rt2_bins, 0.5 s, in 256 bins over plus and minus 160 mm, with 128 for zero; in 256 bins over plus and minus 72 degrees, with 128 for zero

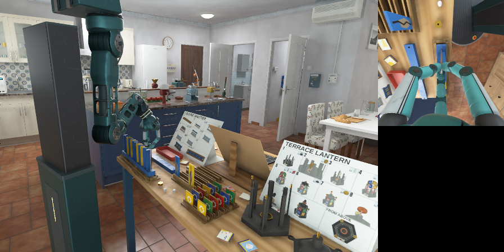R 314 39 190, 0 0 -100, -69 72 0, 0, tips 0 -8 152, 8 4 152, -6 3 152. Base. Camera -419 -825 589, 75 62 -25, 64 -77 2

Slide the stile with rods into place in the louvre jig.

0 128 125 121 128 128 128 221 128 128 128 128 128 127 128 128 128 128 128 128
